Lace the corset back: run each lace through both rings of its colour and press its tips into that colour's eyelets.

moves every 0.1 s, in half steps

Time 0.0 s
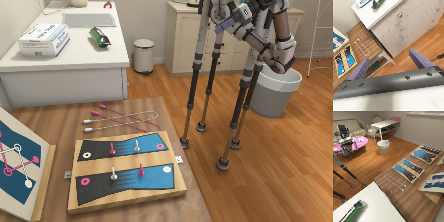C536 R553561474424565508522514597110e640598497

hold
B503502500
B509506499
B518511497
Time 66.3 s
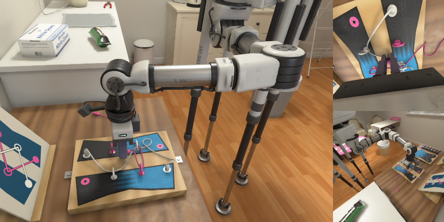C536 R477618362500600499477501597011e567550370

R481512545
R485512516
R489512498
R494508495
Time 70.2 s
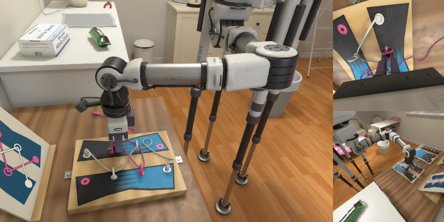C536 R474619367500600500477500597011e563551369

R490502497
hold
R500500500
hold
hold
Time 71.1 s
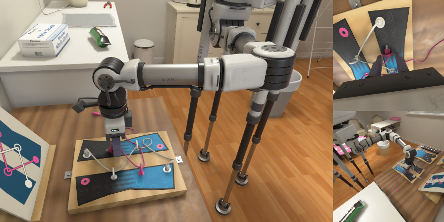C536 R473620367500600500477500597040e562551369

hold
hold
R496500498
R490502497
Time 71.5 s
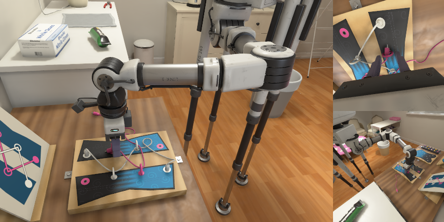C536 R472620367500600500477500597041e562551369

R482504496
R472504493
R472504493
R481506495
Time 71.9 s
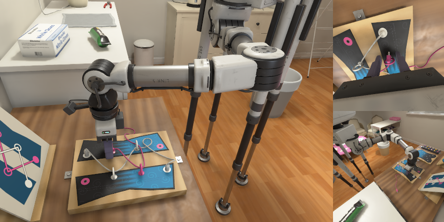C536 R467621366500600500477500597041e557552369

R489504498
hold
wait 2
R500500500500500500460
hold
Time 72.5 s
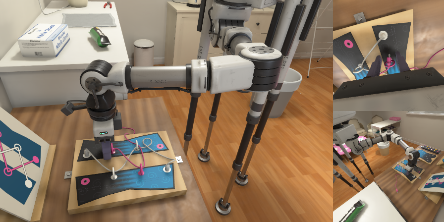C536 R466621365500600500477500597041e555552369

hold
hold
hold
hold
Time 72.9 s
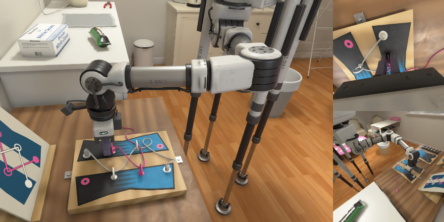C536 R466621365500600500477500597010e555552369

R497498500
R490494497
R482486493500498503500
R476480485496492505500
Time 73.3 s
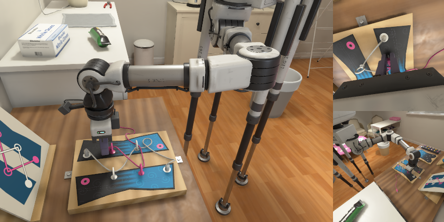C536 R464620365500600500476500597010e554552369

R477474477493484510500e500498500
R480470470492476516500
R484476462490470520500
R483482458489466521500
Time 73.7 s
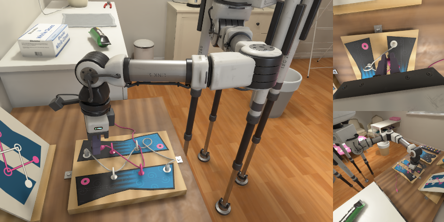C536 R460614358490599493460502592010e555551369

R480492457489464521500
R478502454489464521500
R477512457489468521500
R479518463489472518500
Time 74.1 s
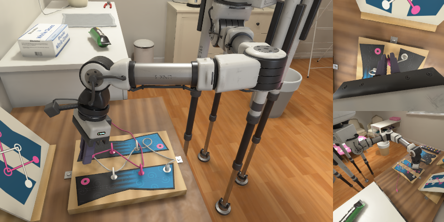C536 R455614349478596481438502578010e558552369

R485522474492480513500
R491526484494488509500
R497524492496492505500
R499516498
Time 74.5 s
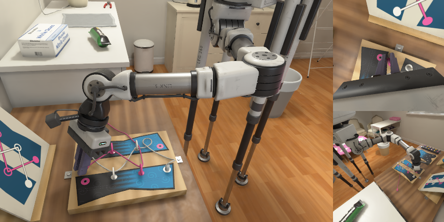C536 R453619345474593474429500571010e558555369

R500510500
hold
hold
hold
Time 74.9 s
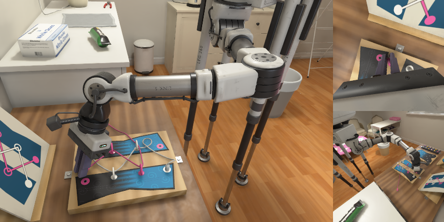C536 R453621345474593473429500570010e558556369

hold
hold
hold
hold
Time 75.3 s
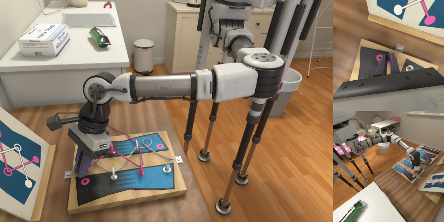C536 R453621345474593473429500570010e558556369

R500500500500498500515
hold
hold
hold
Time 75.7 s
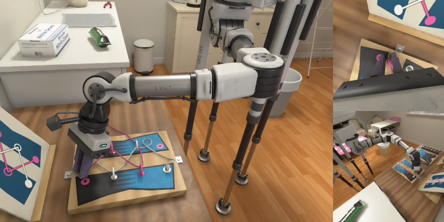C536 R453621345474593473428500570025e557556369

hold
hold
hold
hold
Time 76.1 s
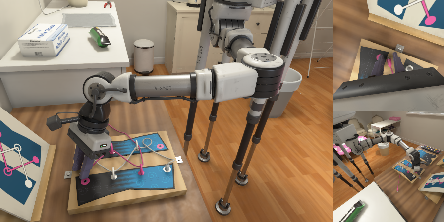C536 R453621345474593473428500570025e557556369

hold
hold
hold
hold
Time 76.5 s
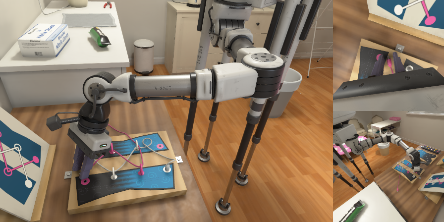C536 R453621345474593473428500570025e557556369

hold
hold
hold
hold
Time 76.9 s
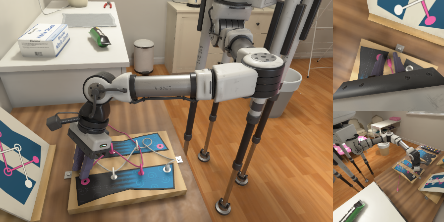C536 R453621345474593473428500570025e557556369

hold
hold
hold
hold
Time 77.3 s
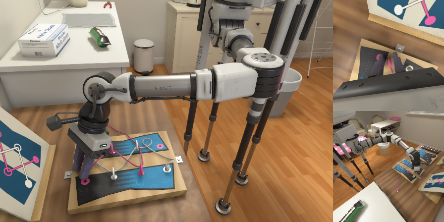C536 R453621345474593473428500570025e557556369

hold
hold
hold
R501500502495500506500
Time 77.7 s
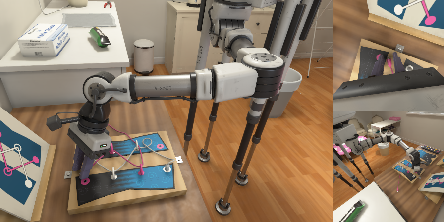C536 R453621345474593473428500570025e557556369

R505498504490500510500
R509498506484500515500
R510498507480500520500
R509500508479500521500
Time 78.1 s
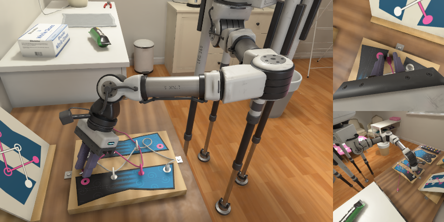C536 R455620346464586463428500570025e565557369

R509500508479500521500
R508500507483500518500
R506500505488500514500
hold
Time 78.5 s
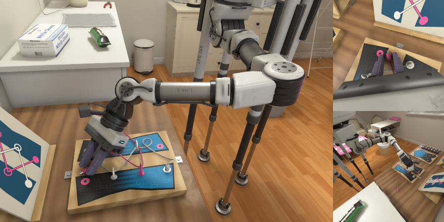C536 R456620348454575453428500570025e572562370

hold
hold
hold
hold
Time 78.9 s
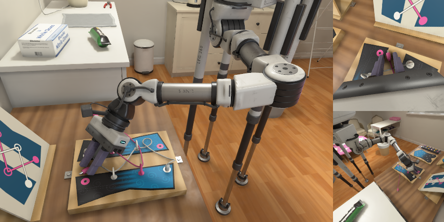C536 R456620348453574452428500570025e573562370

hold
hold
hold
hold
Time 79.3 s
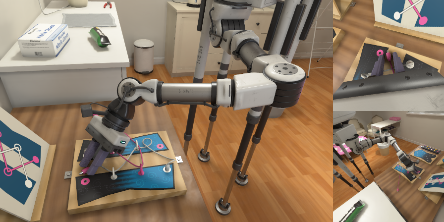C536 R456620348453575452428500570025e573562370

hold
hold
hold
hold
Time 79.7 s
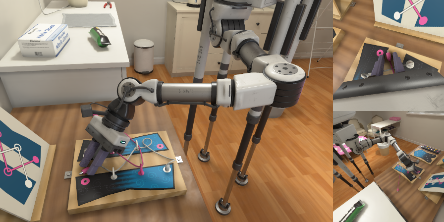C536 R456620348453575452428500570025e573562370

hold
hold
hold
hold
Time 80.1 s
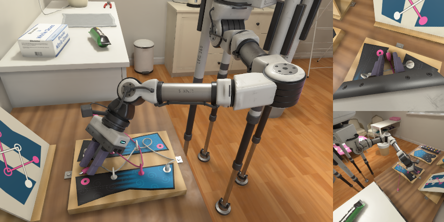C536 R456620348453575452428500570025e573562370

hold
R500500500498500501475
hold
hold
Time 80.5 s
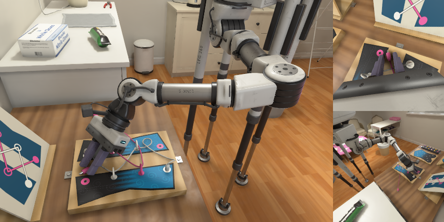C536 R456620348453574452428500570025e573562370

hold
hold
hold
R500500500500502497500
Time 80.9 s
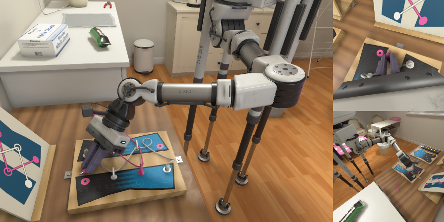C536 R456620348453574452428500570011e573562370

R500494500500504493500
R500488500499508488500
R501480502497518480500
R501476502496526468500
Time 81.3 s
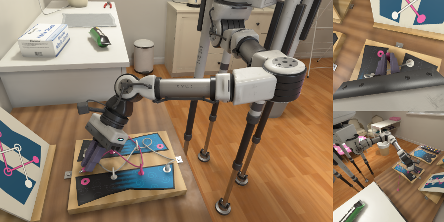C536 R457618348456578454434507575011e571557370

R500476500494532459500
R500480497495536454500
R502484496494536452500
R502484496494538452500
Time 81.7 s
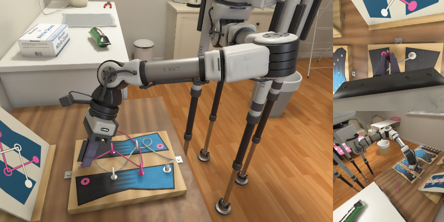C536 R457613347473588460460527588011e561543370

R502486496494538452500
R501490494495538451500
R501494492495538451500
R501494492494538452500
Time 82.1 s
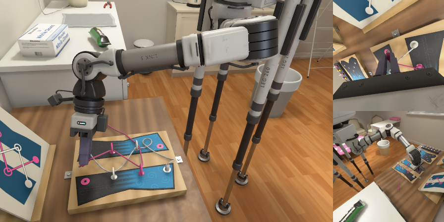C536 R457611346494592462499538593011e548536372

R501494492494538452500
R500496493493538450500
R501498492493540450500
R500500490494540452500
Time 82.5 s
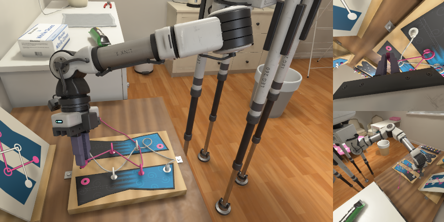C536 R458610344516589456538535585011e535533376

R500502490494538452500
R500504490494538452500
R500506490492538453500
R500508493493536455500
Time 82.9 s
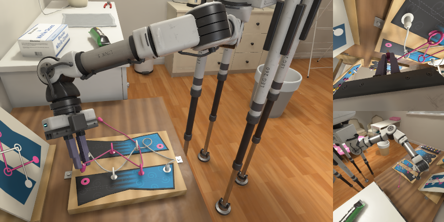C536 R458611342532578446570519569011e523534380

R500508493495530461500
R500510493496524468500
R499510496497516480500
R499508498499510488500
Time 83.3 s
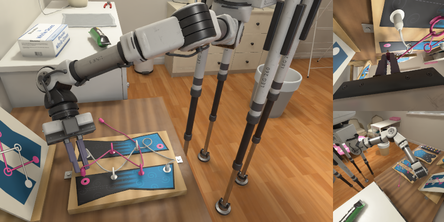C536 R457613341539568438584502554011e517536382

hold
R500502500
hold
hold
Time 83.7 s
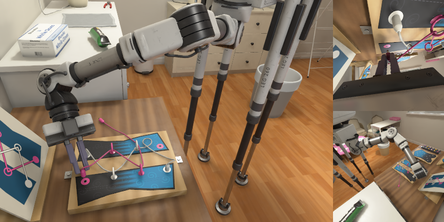C536 R458614341539567437585500552011e516536382

R500506500
R500510500
R502516499
R503516500
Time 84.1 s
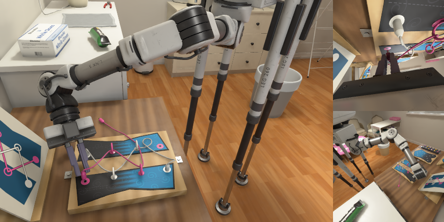C536 R458616340539567437585500552011e516537382

R501514502
R500510500
hold
hold
hold
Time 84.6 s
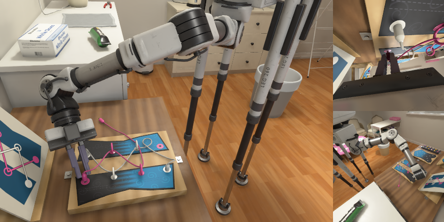C536 R458617341539567437585500552011e516538382

R500510500
R500518500
R500522500
R500524500
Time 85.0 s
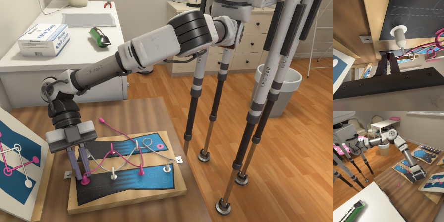C536 R458619340539566436585501552011e515539382

R500520500
hold
hold
R498510501
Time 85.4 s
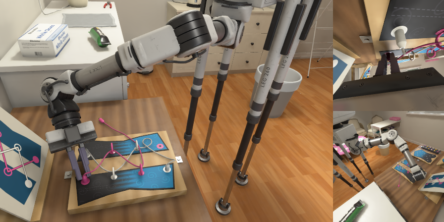C536 R458619340539566436585501553011e515540382

R498500501
R500498500
hold
hold
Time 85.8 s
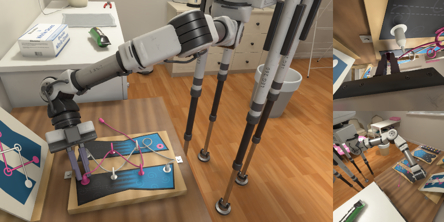C536 R458619340539567437585500552011e516539382

R500498503500500500515
hold
hold
hold
hold
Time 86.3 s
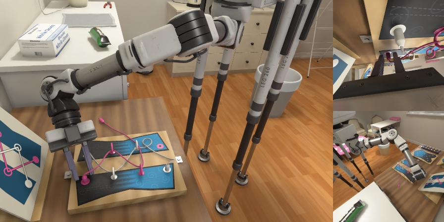C536 R458619341539567437585500552026e516539382

hold
R498498501
R498492504
R494484512501500502500
R493476520506500505500
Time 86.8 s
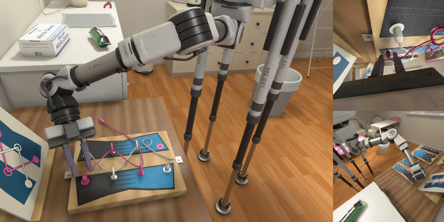C536 R457617343538568437585501552026e516538382

R493470530516498511500
R493470543527496519500
R494478558536496528500
R496486571543494533500
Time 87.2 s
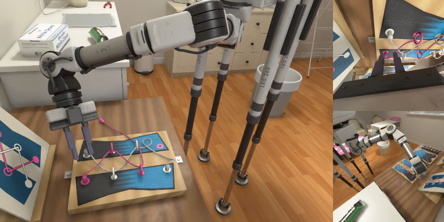C536 R455611353527585454584503555026e523533380

R498494584549494535500
R497500595551494537500
R496504601551492537500
R495508606551492537500
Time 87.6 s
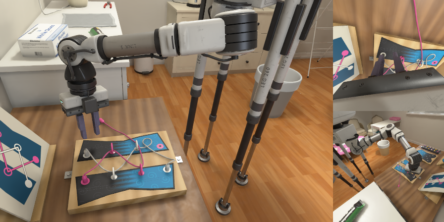C536 R454611373503599489580505560026e539534374

R497510608551494537500
R497512605552494539500
R497514598553492537500
R495516586551492537500
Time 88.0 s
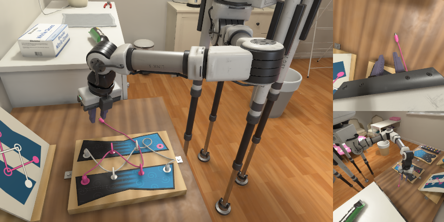C536 R453613395475594524575503566026e555548369

R496516574545494533500
R496514558538496527500
R497512540527498519500
R498510524517498512500
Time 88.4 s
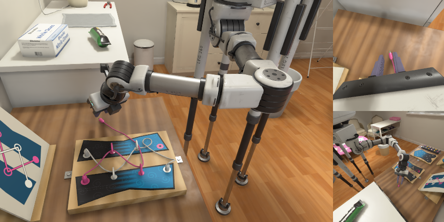C536 R453616405458580544573500568026e566566370

R498508511509498506500
hold
R500502500
hold
hold
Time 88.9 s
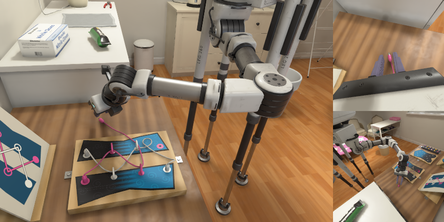C536 R452617406457578546572500569026e567569370

R500510500
R500522500
R500534500
R500538500
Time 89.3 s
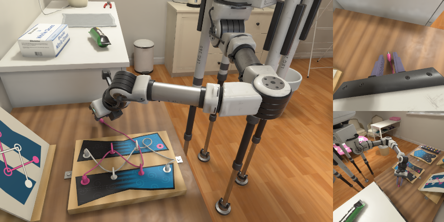C536 R452622407457578546572499569026e567571370

R500530500
R500518500
R500510500
hold
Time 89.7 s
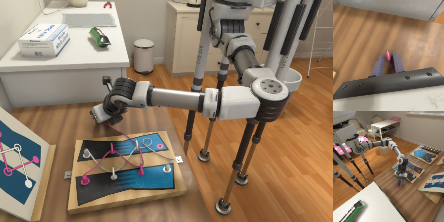C536 R452625406457578546572500569026e567573371

hold
hold
R500498500500500500474
hold
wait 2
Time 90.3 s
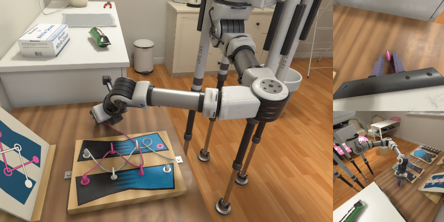C536 R452625406457578546572500569021e567573371

hold
hold
R506496501497500500500
R513488500494500499500
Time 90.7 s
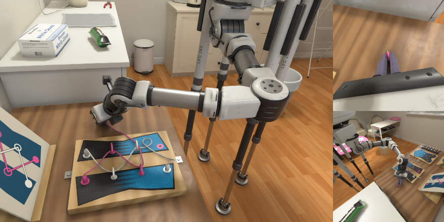C536 R453625407457578545572500569010e567573371

R528478501488502494500
R550470500480506487500
R574466502471508482500
R593466500465510477500e532406503
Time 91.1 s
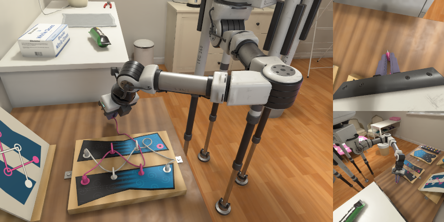C536 R463619407465587535575504566010e572560370

R605470496459510473500e530398510
R610476492455510471500e529396515
R609482485451512469500
R605486476450512467500
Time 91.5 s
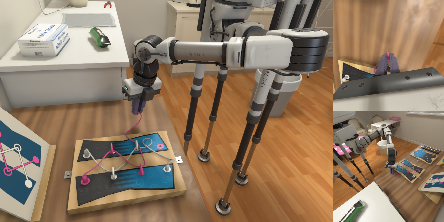C536 R486614405485599506581508558010e578539373

R592486463447512467500e496428518
R577488452446514465500e481478502
R556492442446514465500e461492495
R536494432446512465500e436472498
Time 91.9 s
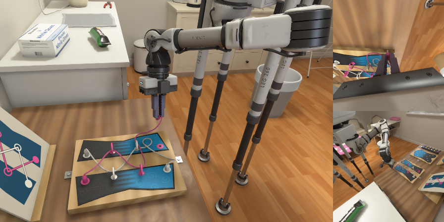C536 R502611396508595469588508547010e575530375

R519496425446512468500e418460504
R506500425447512470500e406468506
R496504432454510472500e410486503
R491508444463508478500
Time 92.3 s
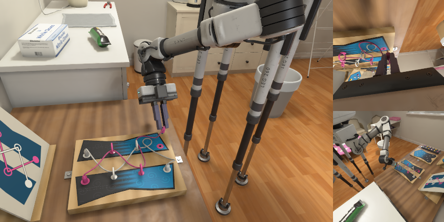C536 R505611380523573436593503537010e557523376

R493512460475506484500
R495512476487504492500
R497508490495502496500
R498504497
